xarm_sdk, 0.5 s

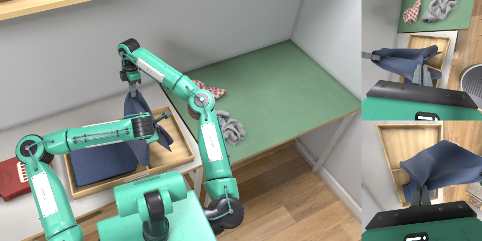R 706 -109 1129, -23 8 -97, -97 -11 22, 3. L 493 -128 1124, 53 -30 -80, -85 -9 -53, 4. Base. Camera -312 92 2166, 59 -25 -76, -36 -93 3
right.set_servo_cartesian([706.0, -108.5, 1129.3, 167.2, 5.8, -85.1])
right.set_gripper_position(25)
left.set_servo_cartesian([492.7, -127.5, 1124.4, -146.5, -17.2, -95.2])
left.set_gripper_position(29)
base.move(0.0, 0.0, 0.0)

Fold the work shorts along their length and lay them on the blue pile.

right.set_servo_cartesian([705.9, -108.5, 1129.7, 167.1, 5.9, -85.0])
right.set_gripper_position(10)
left.set_servo_cartesian([492.5, -127.5, 1124.8, -146.4, -17.2, -95.2])
left.set_gripper_position(12)
base.move(0.0, 0.1, 0.0)
